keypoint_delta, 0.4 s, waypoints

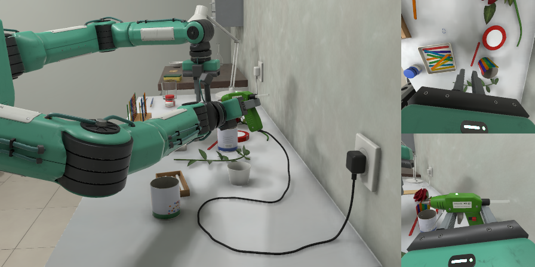R 116 256 1041, 69 3 72, 68 -37 -63, 55. L -3 276 1240, 1 100 2, 95 -1 -30, 17. Base. Camera 438, -1 30 95, 100 4 0

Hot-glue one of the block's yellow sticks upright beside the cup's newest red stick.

R500500500 L414500552500501505498500497 B500500500
